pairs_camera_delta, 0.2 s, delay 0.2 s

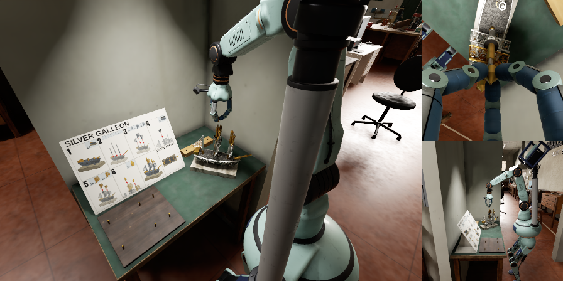R 28 -96 841, -5 80 60, 47 -51 72, 9, tips 0 -14 145, 10 6 145, -10 6 145. Base. Camera 705, 5 -80 -60

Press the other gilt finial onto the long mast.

position x=+1 y=+3 z=+1 rotation rx=-0.9 ry=+0.4 rz=-0.6 grip=-9 thumb thumb_x=+0 thumb_y=+10 thumb_z=-5 index index_x=-13 index_y=-8 index_z=-8 middle middle_x=+13 middle_y=-8 middle_z=-8
